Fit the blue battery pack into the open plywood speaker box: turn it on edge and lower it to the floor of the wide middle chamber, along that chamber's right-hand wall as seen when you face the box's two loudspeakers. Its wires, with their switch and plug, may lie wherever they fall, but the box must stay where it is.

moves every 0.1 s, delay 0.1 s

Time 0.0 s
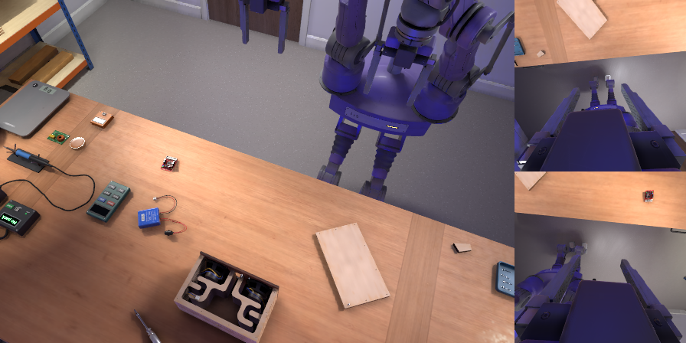C555 R504633435500600500408500540080e566613499 L570634393500600500408500540080e626625448

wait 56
R500498500 L500498500e501498499
R500492500e500492500 L500492500e502489501
R500484499e498489498 L500484499e487500489
R499477499e500479499 L498475498e489488490
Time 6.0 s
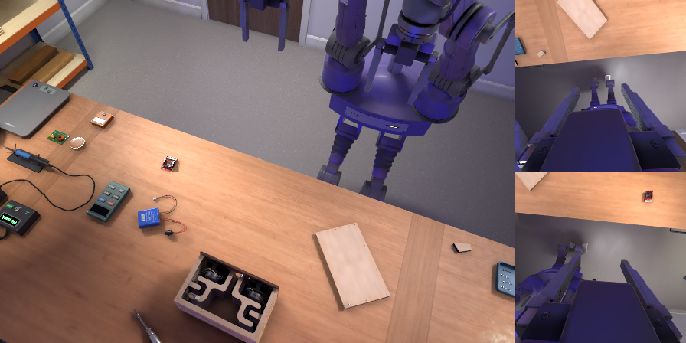C555 R504631435500600500408500540080e565612499 L570632393500600500408500540080e626625448

R499475498e502472501 L498472497500500500500e509462505
R500482499e503479502 L499480498e515464510
R501484501499500500500e505480503 L499483500e515467511
R500482501e507475505 L499481500e519460513
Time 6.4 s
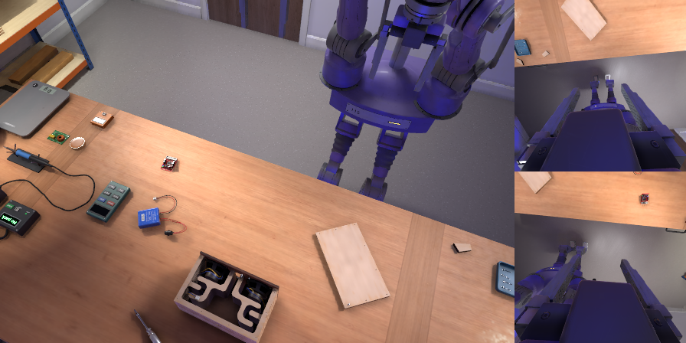C555 R504621435500600500408500540080e565604498 L570622393500600500408500540080e625616447

R499482499e507472505 L499481498e522456515
R499481498e507472504 L499481498500500500500e519459512
R500482499e507473504 L500482500e517462511
R501488501e510474506 L500488501e519463512
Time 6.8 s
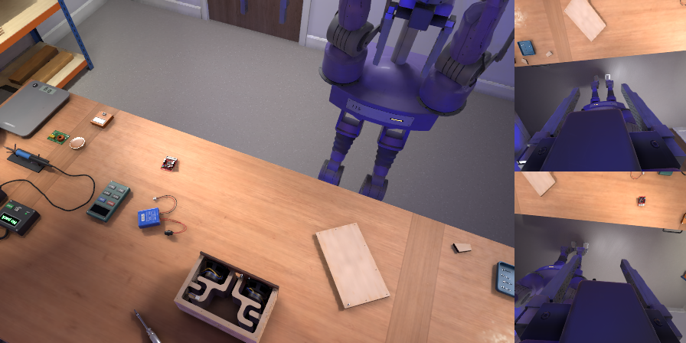C555 R503612435500600499408500540080e567593500 L569613392500600499408500540080e632600451

R501497502501500500500e508484506 L501497502e514477509
hold
R500502501 L500502501501500500500
hold
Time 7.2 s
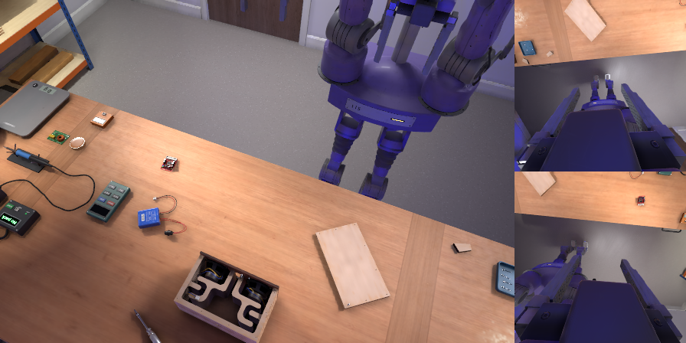C555 R503612434500600500408500540080e570586502 L569612392500600500408500540080e638589456

hold
R495506493501496501500
R489514488503492502500
R485521486505488503500 L500500500
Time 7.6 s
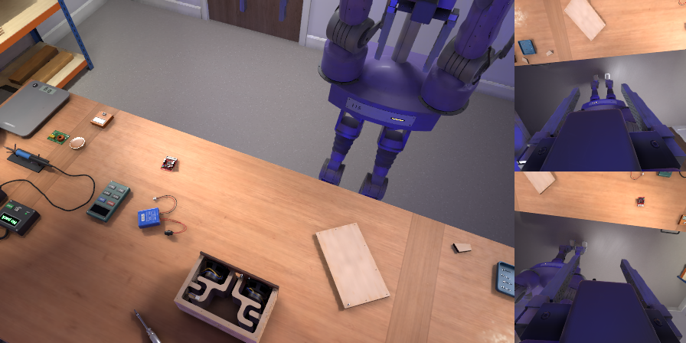C555 R502613434499600501407498536080e570586501 L570612393500600500408500540080e637590455

R482525485505485504500
R480527483505483505500
R479527481505482505500
R479528480506483505500
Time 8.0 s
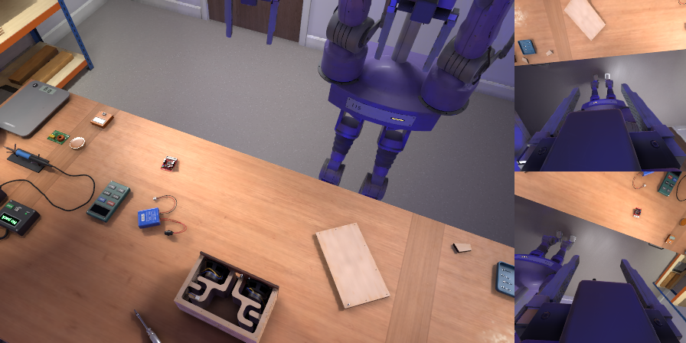C555 R495624427492599508401491513080e566587497 L570612393500600500408500540080e638590455

R480528480506483505500
R480528481505483505500
R479527481505483505500
R479527480505483505500
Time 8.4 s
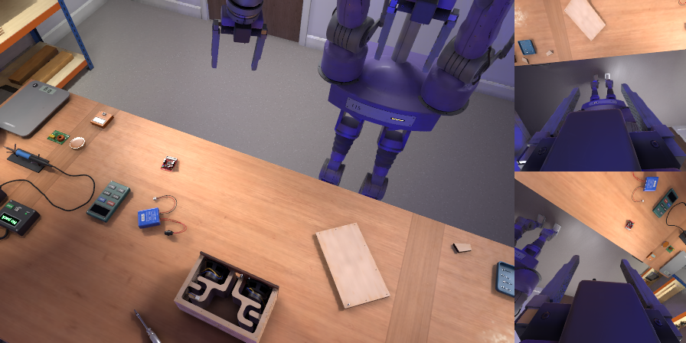C555 R486637418482597513402483486080e562589491 L570612393500600500408500540080e638590455

R479528480506483505500
R479528480506483505500
R479528480505483505500
R479527480505483505500
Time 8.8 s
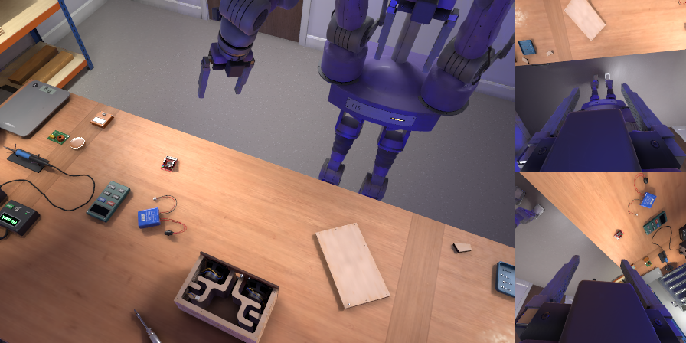C555 R477649409471594515411479460080e557591484 L570612393500600500408500540080e638590455

R480527480506483505500
R480528480505483505500
R479528480505482505500
R479527480506482505500
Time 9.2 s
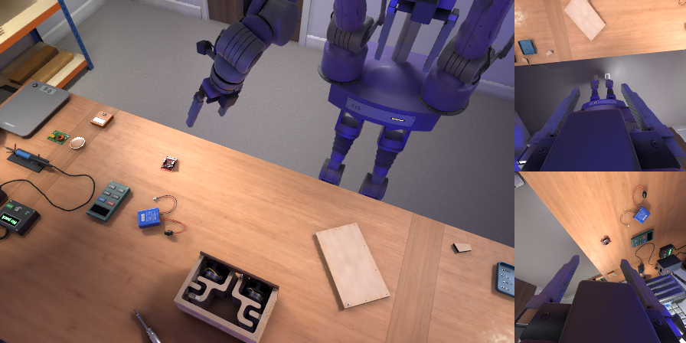C555 R468661401460591514426477437080e553595477 L570612393500600500408500540080e638590455

R480527479506483504500
R480527479505483504500
R479528479505483505500
R480528479505483505500
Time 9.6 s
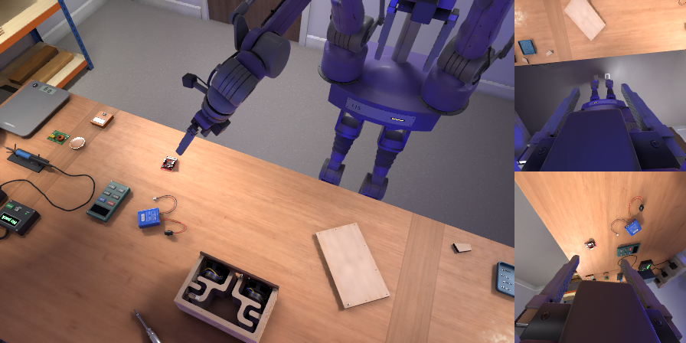C555 R459673391451587510447479418080e548600470 L570612393500600500408500540080e638590455

R480527479505483505500
R480527479505483505500
R480528479505483505500
R480528479506483505500
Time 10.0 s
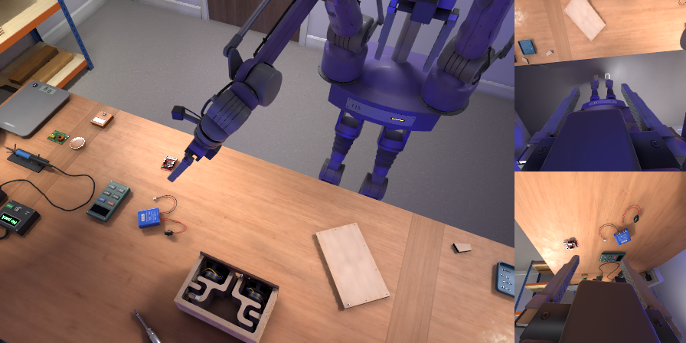C555 R450686382443582503471484406080e544607463 L570611393500600500408500540080e638590455

R480527479506483505500
R480527479505483505500
R480527480505483504500
R480526482505483504500
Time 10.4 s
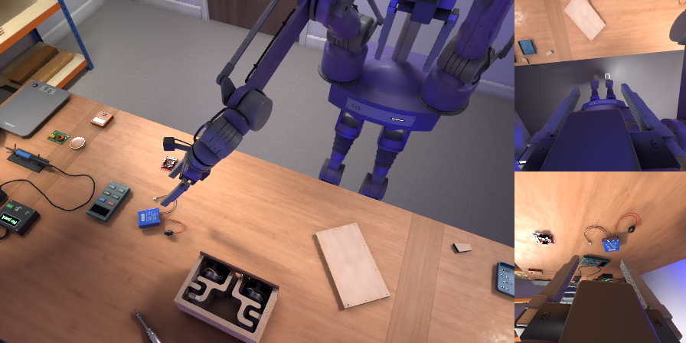C555 R441698373437578495498491400080e538615456 L570611393500600500408500540080e638590455

R480525484505483504496
R483521488504486504500
R488516492503490503500
R494508496
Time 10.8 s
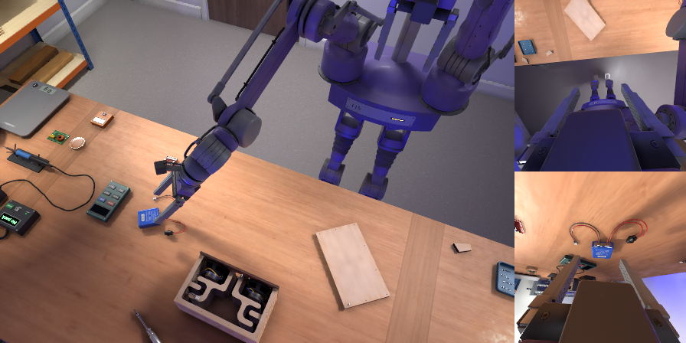C555 R433708366435575486520499402076e533624452 L570612393500600500408500540080e638590455

R498502499500498500500
hold
hold
hold
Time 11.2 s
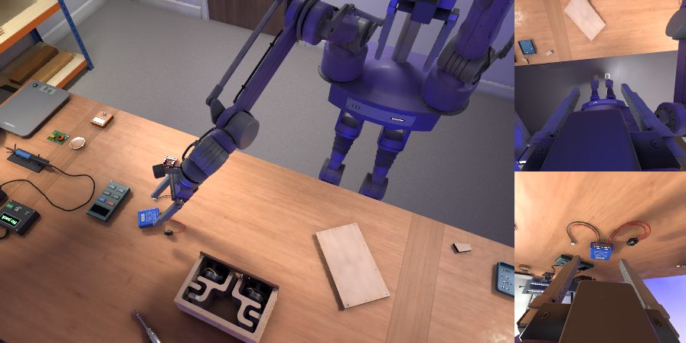C555 R432709366435575484524500403076e532626452 L570611393500600500408500540080e637590455

R497505498500500501495
R493511497500500501490
R489515497
R488515497
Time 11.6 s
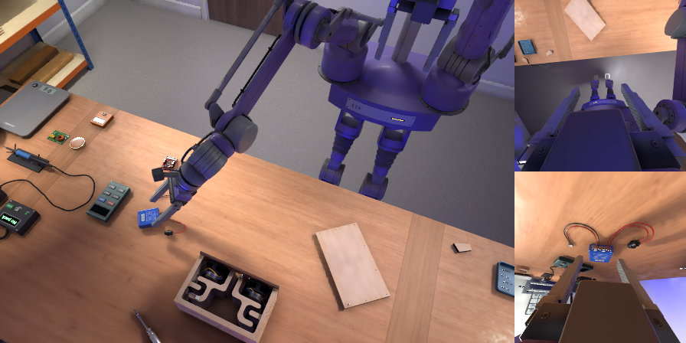C555 R430712365435574484524500403066e531628451 L570611393500600500408500540080e637590455

R490512498
R493509498
R496505499
R499501500500500500497
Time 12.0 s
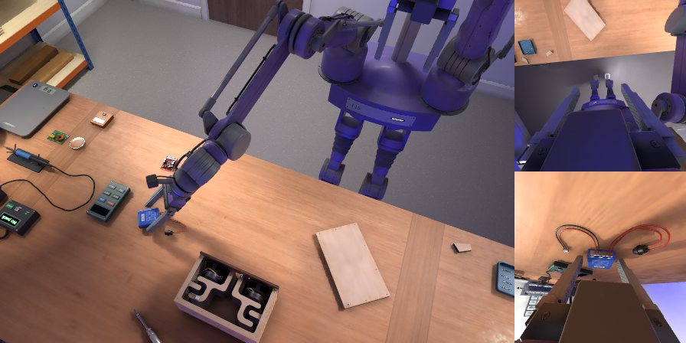C555 R426717364435574484524500403066e528634449 L570611393500600500408500540080e637590455

R500500500500500500497
hold
R500500500500500500460
R500500500500500500460
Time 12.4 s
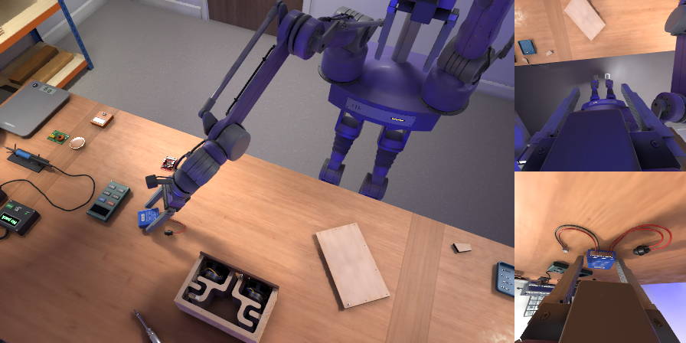C555 R426717364435574484524500403056e527634449 L570611393500600500408500540080e637590455

R500500500500500500460
R500500500500500500490
R500500500500500500490
R500500500500500500490
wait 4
R502492500500501498500
R504484501499502496500
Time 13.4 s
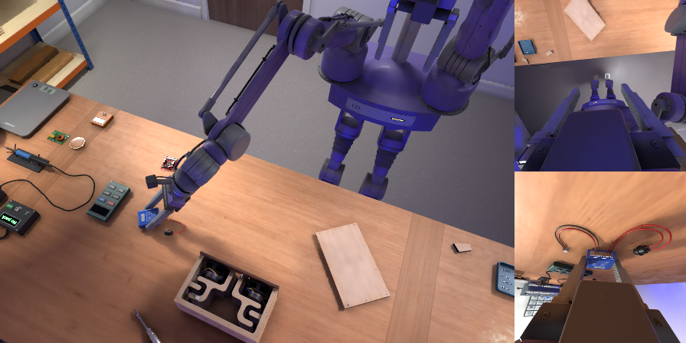C555 R426717364435574484523500403048e527634449 L570612393500600500408500540080e637590455

R508476502498504492500
R511472503498505488500
R513469504497506485500
R514469504496507483500
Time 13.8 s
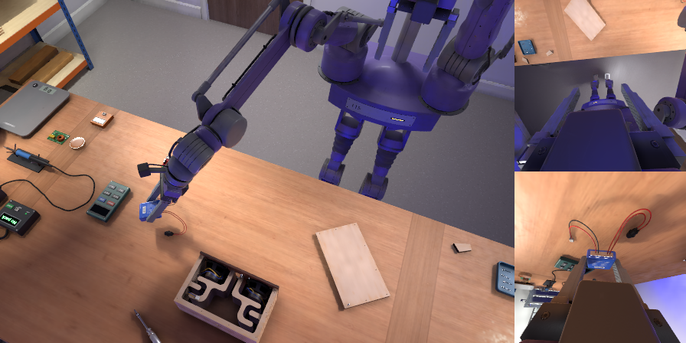C555 R430706365445583486517495402048e528630451 L570611393500600500408500540080e637590455

R516472503497507483500
R520477502497506483500
R527486502496507483500
R532493502496507483500
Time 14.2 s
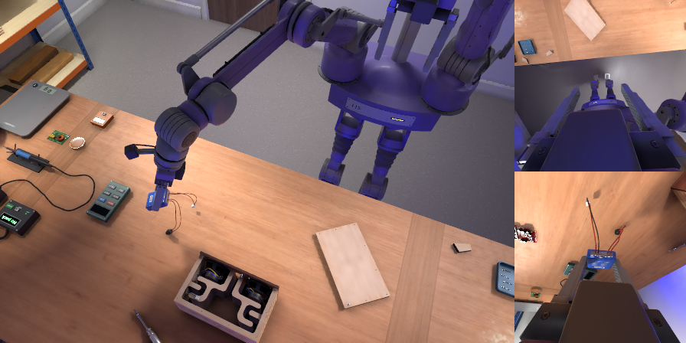C555 R438695366467593487504487401048e527628453 L570612393500600500408500540080e637590455

R536498502497507483500
R538501501497507482500
R539502500497507482500
R539501500497507483500
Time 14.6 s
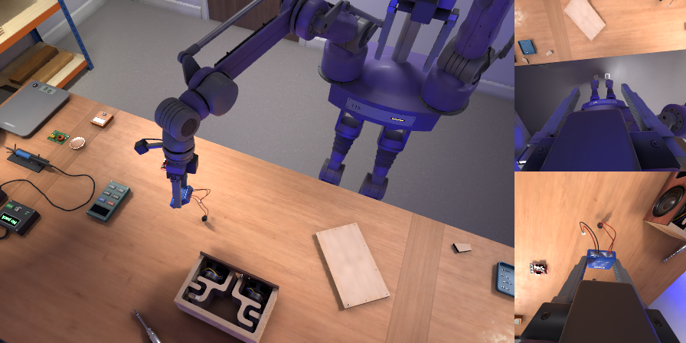C555 R454695367490598484489483402048e528625455 L570611393500600500408500540080e637590455

R539500501497507483500
R539501501497506482500
R538501500497506482500
R537501500497507482500
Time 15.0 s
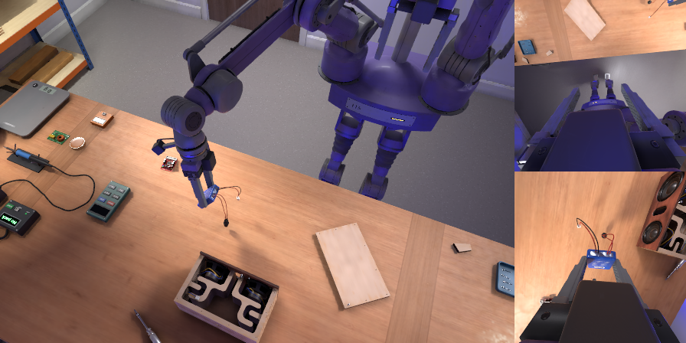C555 R471695368514597480475484405048e530620457 L570611393500600500408500540080e637590455

R532504501496507482500
R524507502496507483500
R513512503497507483500
R503517503497507482500
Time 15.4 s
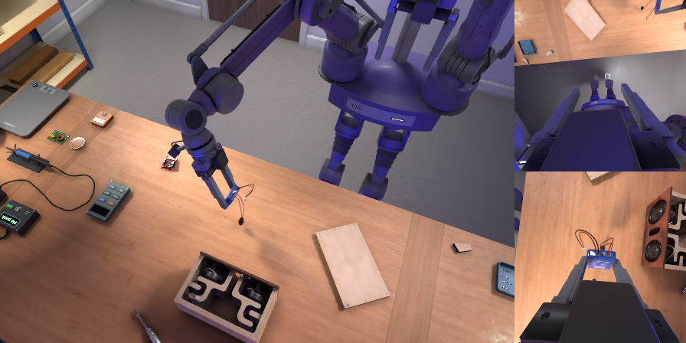C555 R484697368536589472461487409048e531618459 L570611393500600500408500540080e637590455

R497521504497507482500
R494521504497507483500
R494520504497506484500
R495519504497505486500
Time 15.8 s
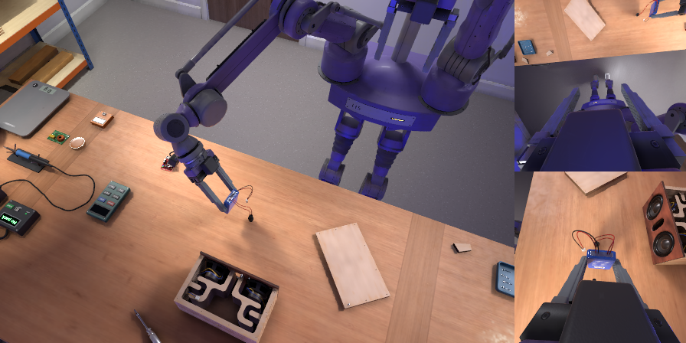C555 R483706370554576464449495414048e523626459 L570611393500600500408500540080e637590455

R496516503498504490500
R497512503499503494500
R499509501
R499506501
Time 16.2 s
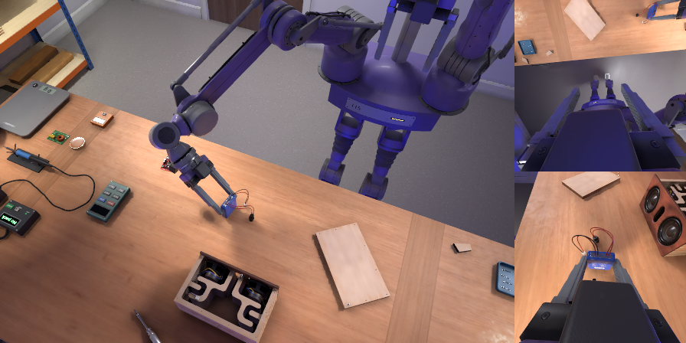C555 R481712371562567459444500417048e517634459 L570611393500600500408500540080e637590455

R499503500500500500500
hold
hold
hold
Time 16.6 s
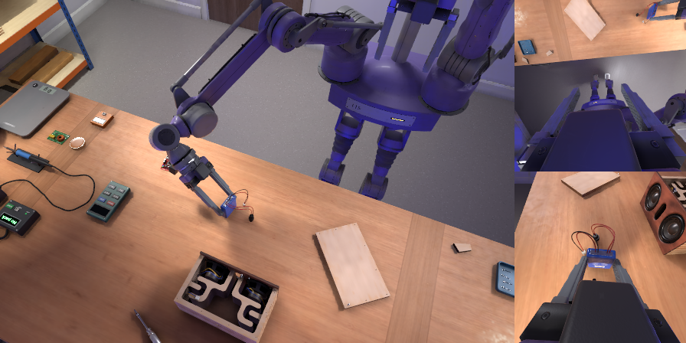C555 R481714371562567459444500417048e516636458 L570611393500600500408500540080e637590455

hold
R500500500500500500515
R500500500500500500514
hold
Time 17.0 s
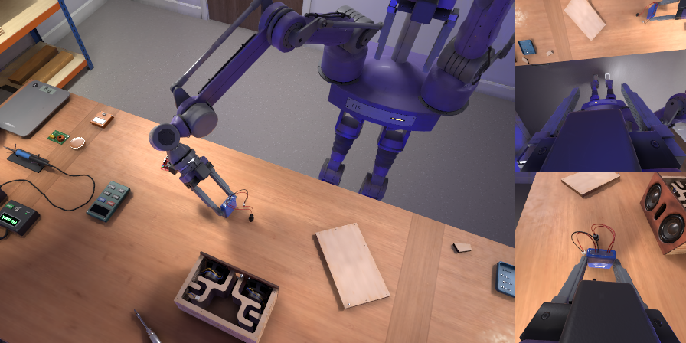C555 R481714371562567459444500417050e516636458 L570611393500600500408500540080e637590455

hold
R498498502
R494493504500501500500
R490489506500504500500
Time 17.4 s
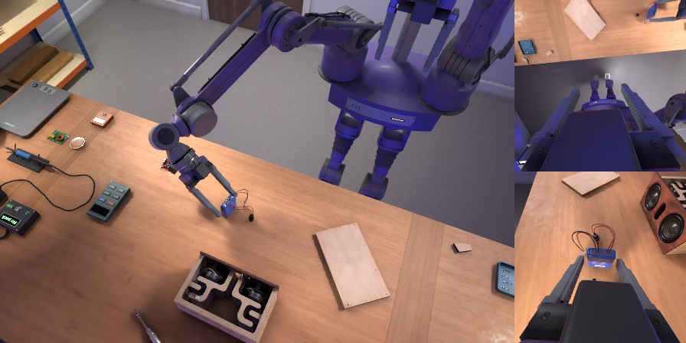C555 R480713372562567459444500417062e516635459 L570612393500600500408500540080e637590455

R487487506499509500500
R487487506498513500500
R488488505498516499500
R489490504499517499500
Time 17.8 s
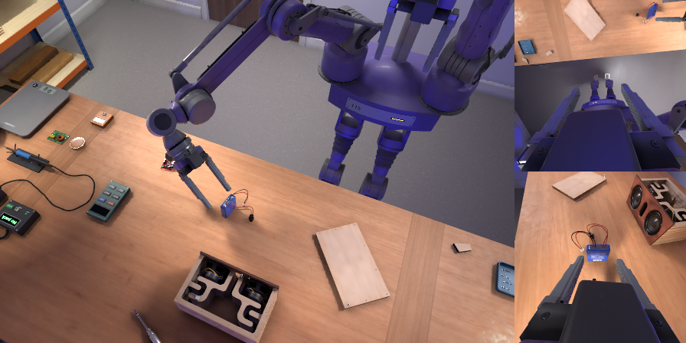C555 R475707374555566449432499426062e517630463 L570611393500600500408500540080e637590455

R490491503498518500500
R492492504498518500495
R496494506498518500500
R501496507498519500489
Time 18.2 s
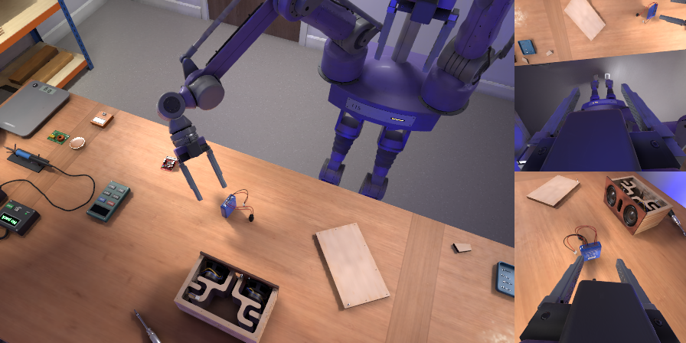C555 R471704376539564434415498447062e521620468 L570611393500600500408500540080e637590455

R505498508498519500500
R507500508499518500494
R508501508499518499500
R508501508498518499494
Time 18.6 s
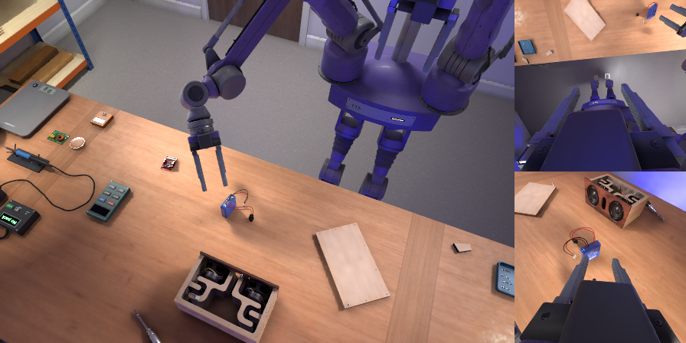C555 R473703379519562424404497473045e528609473 L570611393500600500408500540080e637590455

R508500509498518500500
R508500507499518500496
R508500504499518500500
R509501500498518500500
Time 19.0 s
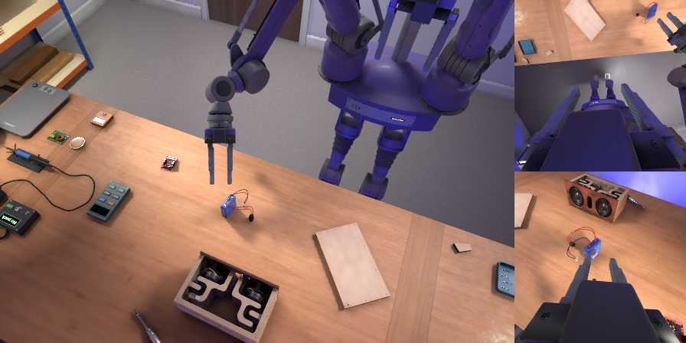C555 R476703383498560420400498501035e536602476 L570611393500600500408500540080e637590455

R509501497498519500500
R509501495499519500497
R510501495499518500500
R510501496498518499500
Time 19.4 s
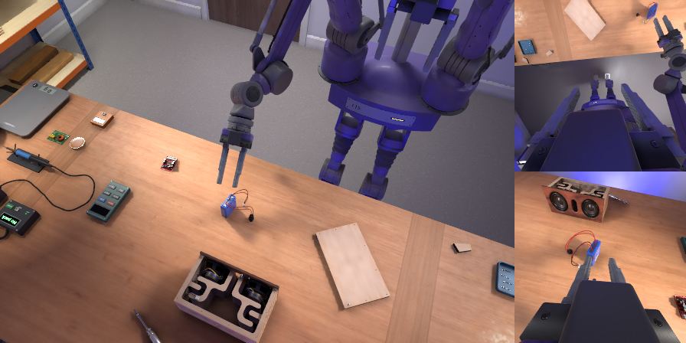C555 R480704381476558422404498528032e544599477 L570611393500600500408500540080e637590455

R510500496498518499500
R509500496499516500500
R507500496499513500500
R504500498499509500497
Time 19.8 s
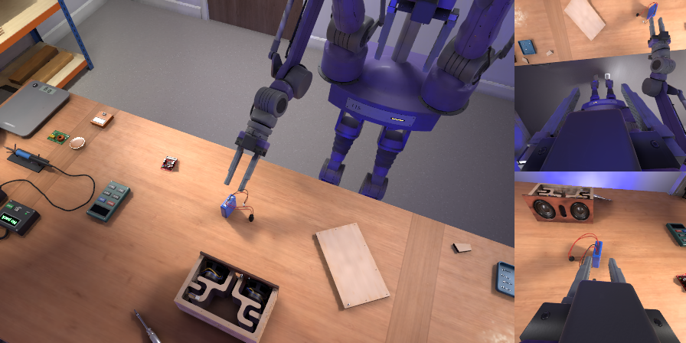C555 R485704380458556429414500551032e550597475 L570611393500600500408500540080e637590455

R502500499
R500500500
hold
hold
hold
